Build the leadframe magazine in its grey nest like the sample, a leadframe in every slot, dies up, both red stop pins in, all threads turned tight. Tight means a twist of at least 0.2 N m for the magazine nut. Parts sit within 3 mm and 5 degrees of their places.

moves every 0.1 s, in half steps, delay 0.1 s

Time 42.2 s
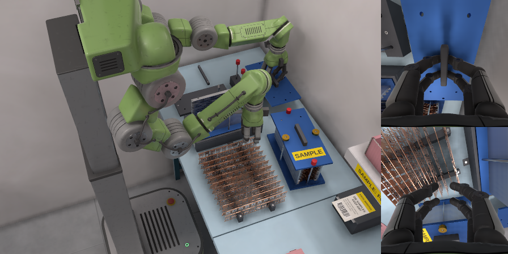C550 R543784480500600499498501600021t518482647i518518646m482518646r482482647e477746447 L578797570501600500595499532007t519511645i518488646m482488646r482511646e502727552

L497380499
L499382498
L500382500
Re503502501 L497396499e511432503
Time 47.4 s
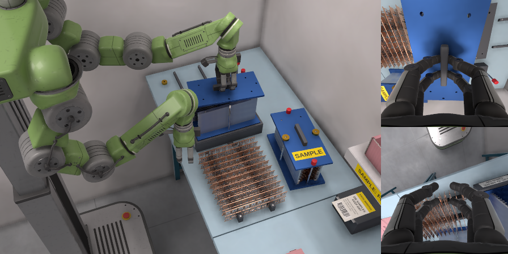C550 R487784460500600499499501600021t518482647i518518646m482518646r482482647e421747428 L524763521500600500476500597007t519511645i518488646m482488646r482511646e449719520

L496508493
L497498499498496501500
hold
hold
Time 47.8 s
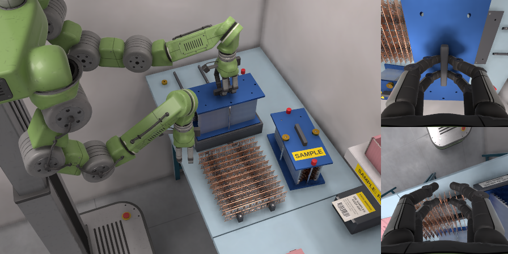C550 R487784460500600499499501600021t518482647i518518646m482518646r482482647e421747428 L524765519500600499468501595007t519511645i518488646m482488646r482511646e449722519

L496494500
hold
L493494499
hold
hold
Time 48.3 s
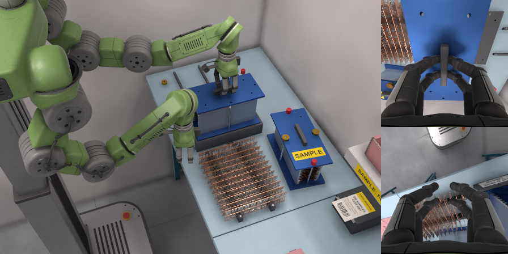C550 R486784460500600499499501600021t518482647i518518646m482518646r482482647e421747428 L523765519500600499468501595007t519511645i518488646m482488646r482511646e448722519

hold
L496500500503498496500
L494506501
L494512501
L496510502
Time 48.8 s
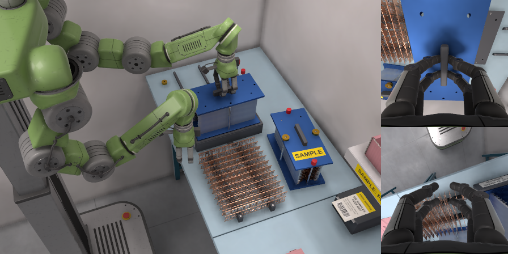C550 R487784460500600499499501600021t518482647i518518646m482518646r482482647e421747428 L523767519501600500467500594007t519511645i518488646m482488646r482511646e447724519

L496512502
L496512502
L496512500
L495510498
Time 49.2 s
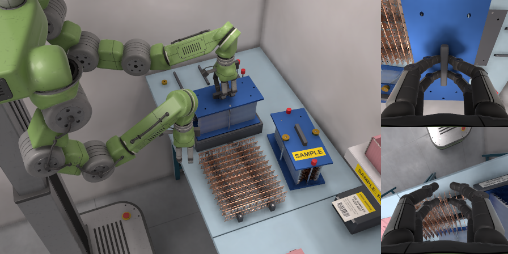C550 R486784460500600499499501600021t518482647i518518646m482518646r482482647e421747428 L523770520501600500467500594007t519511645i518488646m482488646r482511646e447726519

L496512500
hold
hold
hold
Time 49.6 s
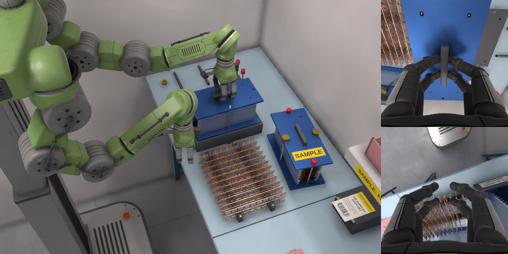C550 R486784460500600499499501600021t518482647i518518646m482518646r482482647e421747428 L523772520501600500467500595007t519511645i518488646m482488646r482511646e447727519

R496498500 L497502499t500477487i500535479m500534479r500465478
Lt500492497i500513495m500513495r500487495
L496500500t500501500i500500501m500500501r500500501
Lt500501500i500499500m500499500r500501500
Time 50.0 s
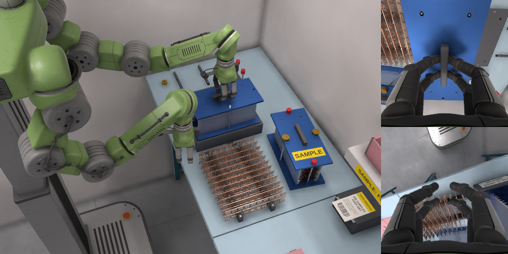C550 R486784460500600499499501600021t518482647i518518646m482518646r482482647e421747428 L523772520501600500467500595008t519511646i518487646m482487646r482511647e447727519

Lt500501499i500499499m500499499r500501499
Lt500502499i500498499m500498499r500501499
Lt500506500i500495500m500495500r500507500
Lt500513501i500488500m500489500r500514500
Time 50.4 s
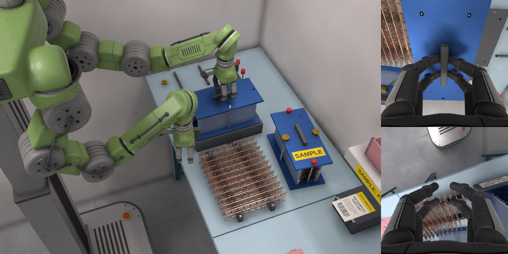C550 R486784460500600499499501600021t518482647i518518646m482518646r482482647e421747428 L523772520501600500467500594013t519514645i518485646m482485646r482513647e447727519

Lt500510501r500516499
Li500490500m500494500r500514499
Li500494500
Li500496500r500499500
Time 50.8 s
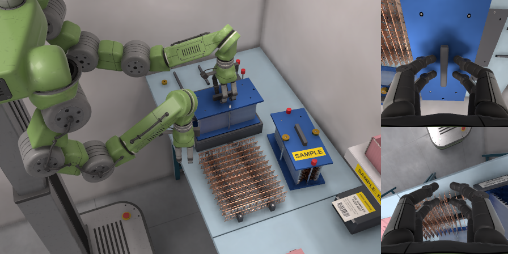C550 R486784460500600499499501600021t518482647i518518646m482518646r482482647e421747428 L523773520501600500467500594035t519525646i518474646m482475646r482529646e447727519

Lt500496499i500506499m500507498r500493499
Lt500488497i500519495m500518495r500481496
Lt500480493i500530489m500528489r500472490
Lt500504502i500497502m500494502r500502502
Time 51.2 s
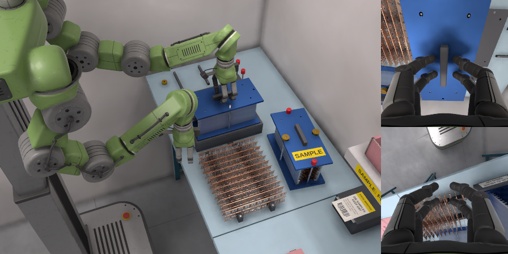C550 R486784460500600499499501600021t518482647i518518646m482518646r482482647e421747428 L523773520501600500467500594027t519521645i518478645m482481645r482523645e447727519

Lt500511503i500487504m500486503
Lt500514504i500484505m500483504r500514505
Lt500506501i500492502m500491502r500507502
Li500498500m500498500r500502500
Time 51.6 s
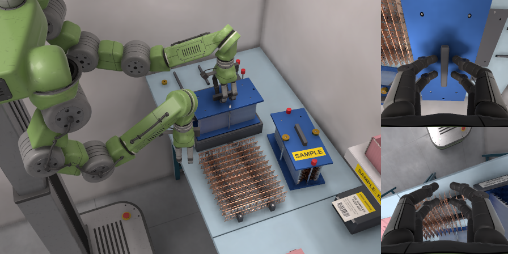C550 R486784460500600499499501600021t518482647i518518646m482518646r482482647e421747428 L523773520501600500467500594031t519524646i518477646m482476646r482523646e447727519

Lm500502500
Lt500499500
L498498501
L498480501t500499500
L500458504501500497500
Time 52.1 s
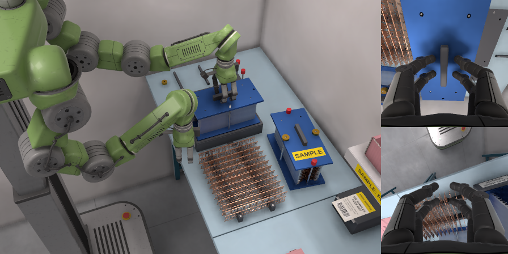C550 R486784460500600499498501600021t518482647i518518646m482518646r482482647e421747428 L523772520501600500467500595035t519526647i518475646m482475647r482525646e447727519

L513450529503504492500
L525458557504506487500
L537476580506508481500
L544494590506508477500
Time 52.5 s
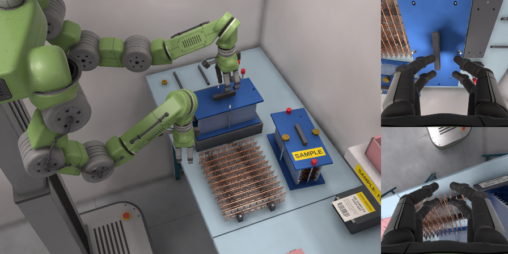C550 R486784460500600499498501600021t518482647i518518646m482518646r482482647e421747428 L527763527508600502470500595035t519525647i518475646m482475647r482525646e448723521

L546510593508510476500
L545518591508510476500
L544526588506510477500
L543534586505510475500
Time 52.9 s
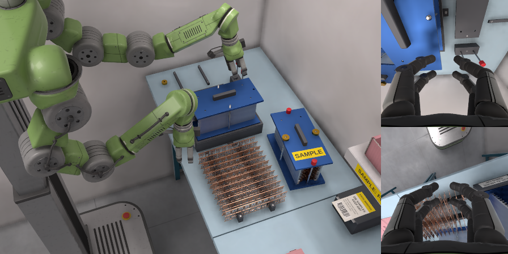C550 R486784460500600499499501600021t518482647i518518646m482518646r482482647e421747428 L538766547523597506477500597035t519525647i518475646m482475647r482525646e449725529

L541538583505508475500
L539536579504508478500
L531530565504506482500
L522522547504504487500
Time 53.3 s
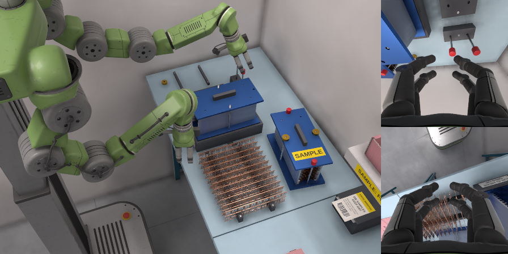C550 R486784460500600499499501600021t518482647i518518646m482518646r482482647e421747428 L547773564538592506483500599035t519525647i518475646m482475647r482525646e449726537

L509512522503502492500
hold
hold
hold
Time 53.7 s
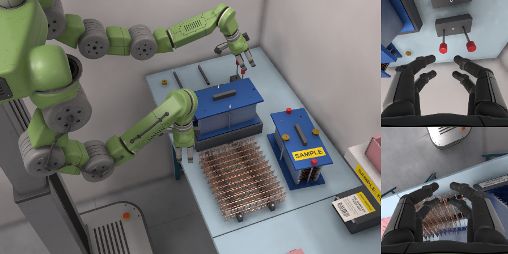C550 R486784460500600499499501600021t518482647i518518646m482518646r482482647e421747428 L549776568542591507484500599035t519525647i518475646m482475647r482525646e449726540

L497498499
hold
L500500500
hold
hold
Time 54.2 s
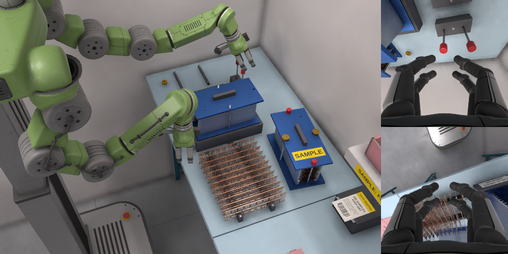C550 R486784460500600499498501600021t518482647i518518646m482518646r482482647e421747428 L549776568542590507484500599035t519525647i518475646m482475647r482525646e449726540

hold
L496512497
L496528497
L496536497498502501500
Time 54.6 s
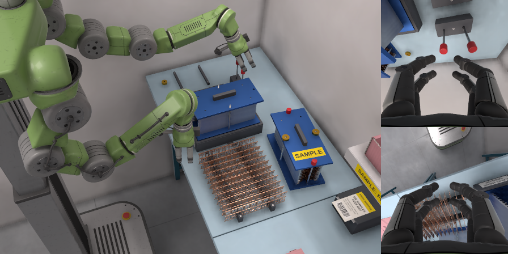C550 R486784460500600499499501600021t518482647i518518646m482518646r482482647e421747428 L549778568542590507484499599035t519525647i518475646m482475647r482525646e449726540

L499530498
L497518499
hold
hold
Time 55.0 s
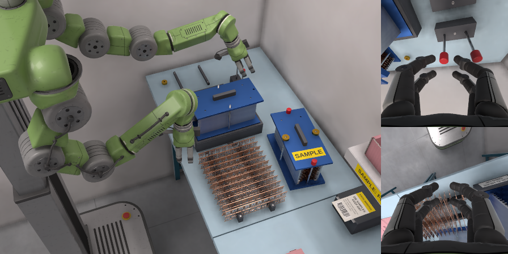C550 R486784460500600499499501600021t518482647i518518646m482518646r482482647e421747428 L549784568542591506485500599035t519525647i518475646m482475647r482525646e449727540

hold
L497498499
hold
Lt500494500i500504500m500505500r500495500
hold
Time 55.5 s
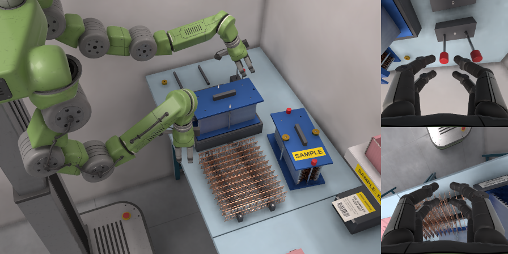C550 R486784460500600499499501600021t518482647i518518646m482518646r482482647e421747428 L549783568542591506485500599035t519525647i518475646m482475647r482525646e449727540

Lt500494500i500504500m500506500
Lt500494500i500504500m500506500r500495500
Lt500494500i500504500m500506500r500495500
Lt500494500i500504500m500506500r500495500
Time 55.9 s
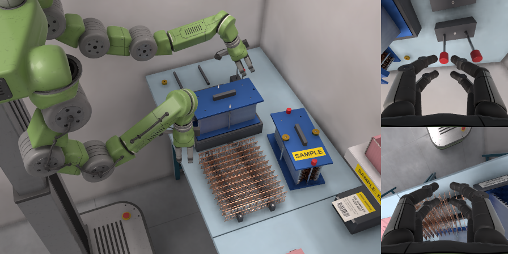C550 R486784460500600499499501600021t518482647i518518646m482518646r482482647e421747428 L549783568542591506485500599023t519518647i518479646m482481647r482520646e449727540

Lt500494500i500504500m500506500r500495500
Lt500494500i500504500m500506500r500495500
Lt500499500i500499500m500506500r500495500
Lm500506500r500495500
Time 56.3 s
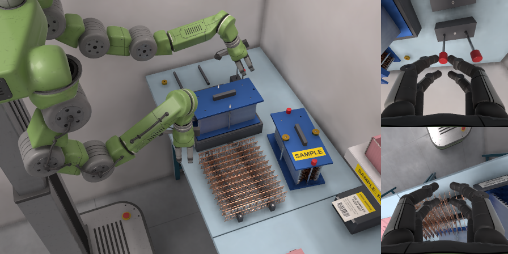C550 R486784460500600499499501600021t518482647i518518646m482518646r482482647e421747428 L549783568542591506485500599015t519512647i518481647m482488647r482515647e449727540

Lt500501499m500506500r500495500
Li500501500m500505500r500495500
Lr500495500
Lt500499500r500497500
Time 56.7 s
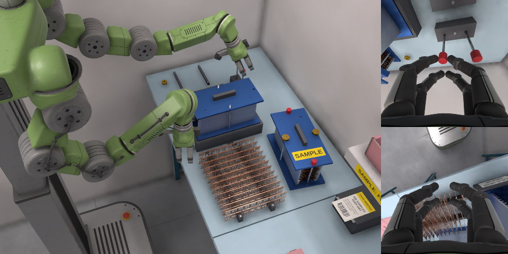C550 R486784460500600499499501600021t518482647i518518646m482518646r482482647e421747428 L549783568542591506485500599017t519513647i518480647m482494647r482509647e449727540

Lt500493497i500509497m500509495r500492496
Lt500488495i500516494m500517491r500485492
Lt500485493i500521491m500521488r500481489
Lt500487494
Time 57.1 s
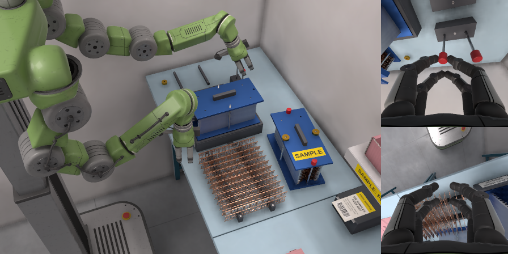C550 R486784460500600499499501600021t518482647i518518646m482518646r482482647e421747428 L549783568542591506485500599013t519511646i518482646m482496646r482507646e449727540

hold
hold
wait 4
L497486499
L497466499
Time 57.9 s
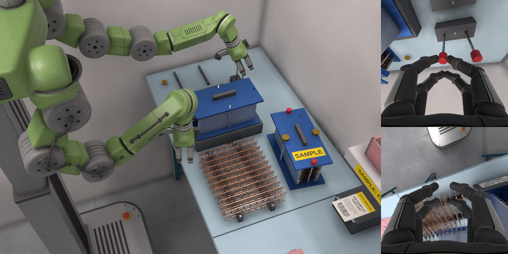C550 R486784460500600499499501600021t518482647i518518646m482518646r482482647e421747428 L549783568542591506485500599012t519510646i518482646m482496646r482506646e449727540

L497446499
L496436497
L497420499
L497404499
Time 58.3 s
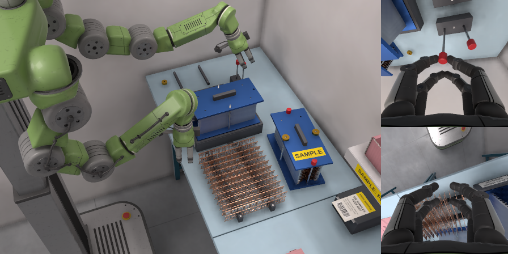C550 R486784460500600499499501600021t518482647i518518646m482518646r482482647e421747428 L549770568542591506485500599012t519510646i518482646m482496646r482506646e450725540

L497392499
L497388499
L499388494500500500500
L499390485
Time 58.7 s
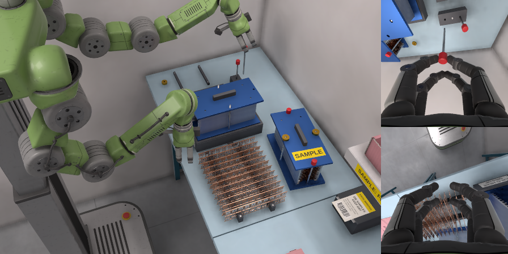C550 R486784460500600499499501600021t518482647i518518646m482518646r482482647e421747428 L549750568542590506485500599012t519510646i518482646m482496646r482506646e452718541

Re503502501 L502408461e517444485
L507428431
L508456408
L511480395
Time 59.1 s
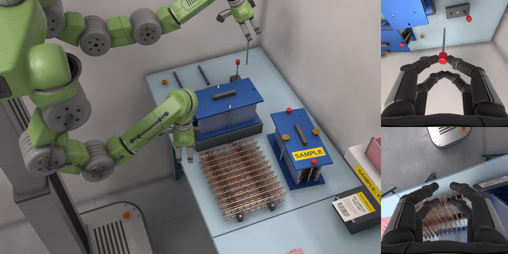C550 R486784460500600499499501600021t518482647i518518646m482518646r482482647e421747428 L551733558542590506485500599012t519510646i518482646m482496646r482506646e455708538

L512494390
L512498392
L508504412
L505516441
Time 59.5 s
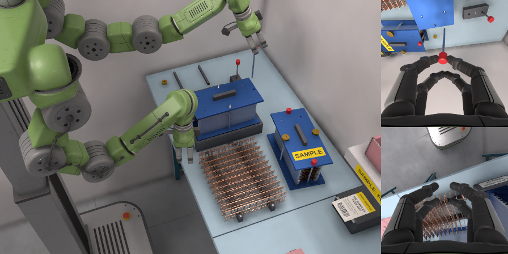C550 R486784460500600499499501600021t518482647i518518646m482518646r482482647e421747428 L554732536542590506485500599012t519510646i518482646m482496646r482506646e457708527

L501518468
hold
hold
hold
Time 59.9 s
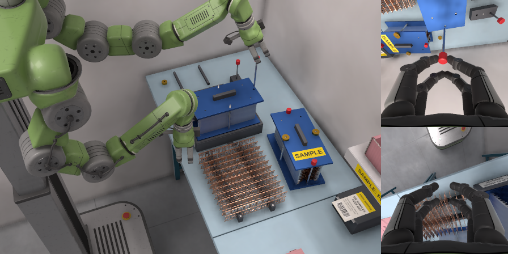C550 R486784460500600499498501600021t518482647i518518646m482518646r482482647e421747428 L555735530542590506485500599012t519510646i518482646m482496646r482506646e457709522

hold
hold
L499506503498500501500
L499514507497500504500
L499518507497500504500
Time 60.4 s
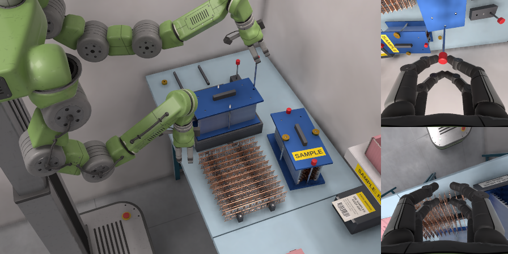C550 R486784460500600499499501600021t518482647i518518646m482518646r482482647e421747428 L555735530542591506485500599012t519510646i518482646m482496646r482506646e458709523

L499516503
L498520501
L496526500
L496542500
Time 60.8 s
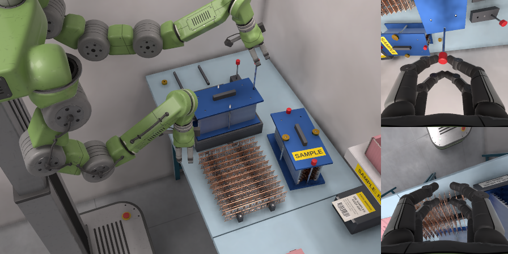C550 R486784460500600499499501600021t518482647i518518646m482518646r482482647e421747428 L555739531540591505485501599012t519510646i518482646m482496646r482506646e458710523

L496560500
L496576500
L498580501
L498580501
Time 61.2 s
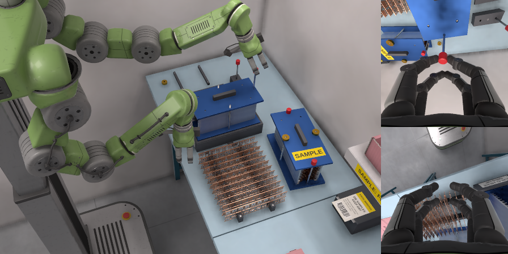C550 R486784460500600499499501600021t518482647i518518646m482518646r482482647e421747428 L555751531540591505485501599012t519510646i518482646m482496646r482506646e456716523

L497570499
L496552500
L496534500e500522500
L496522500e502516499
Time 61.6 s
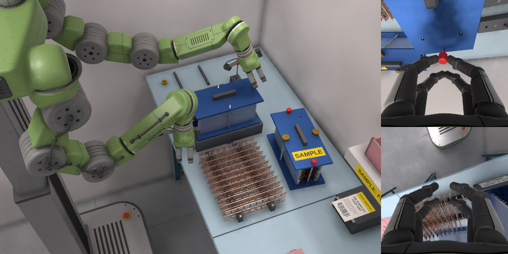C550 R486784460500600499499501600021t518482647i518518646m482518646r482482647e421747428 L555766531540591505485501599012t519510646i518482646m482496646r482506646e454723523

L497518499
hold
hold
hold
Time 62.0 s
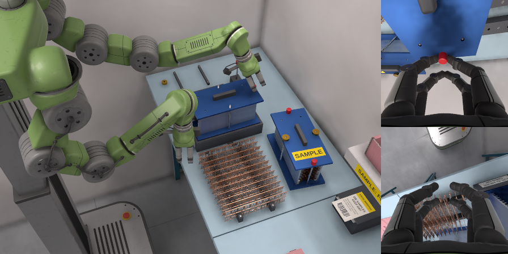C550 R486784460500600499499501600021t518482647i518518646m482518646r482482647e421747428 L555770531540591505485501599012t519510646i518482646m482496646r482506646e453725523

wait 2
R497488499 Lt500491496i500515494m500515492r500486493
R498480501 Lt500497499i500505499m500505498r500495498
R498482501 Lt500501500i500499500m500499500r500501500
L496496502t500501500r500501500
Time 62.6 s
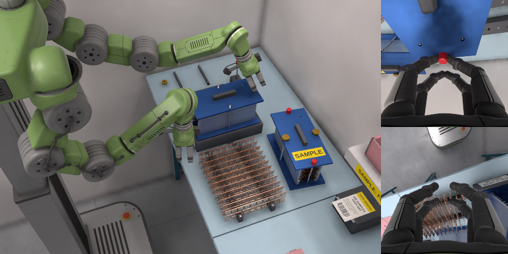C550 R486782460500600499499501600021t518482647i518518646m482518646r482482647e421746428 L555770531540591505485501599013t519511646i518482646m482496646r482507646e453725523

L496476502t500502500i500498500m500498500r500502500
L491456505498498501500t500502500i500498500m500498500r500502500
L465448520497494508500t500506500i500494500m500493500r500507500
L436458538497490515500t500509500i500491500m500484500r500513500
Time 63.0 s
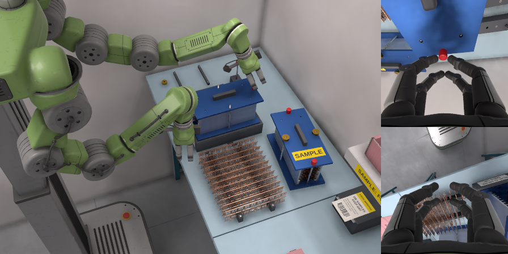C550 R486781460500600499499501600021t518482647i518518646m482518646r482482647e421745428 L555766531540591505485502599017t519513646i518480647m482493647r482509646e454724523

L416474551495488521500i500493500
L408490557494486523500t500505500i500497500r500509500
L405498561493484526500i500501500
L404500559493484526500i500504500
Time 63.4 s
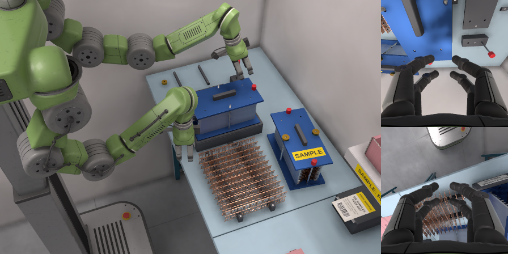C550 R486781460500600499499501600021t518482647i518518646m482518646r482482647e421745428 L539760540528596504476503597034t519522646i518472647m482479647r482521646e449726528

L404500559493484526500i500504500
L404502559495486525500
L406508558494486523500i500502500
L405516556495484521500
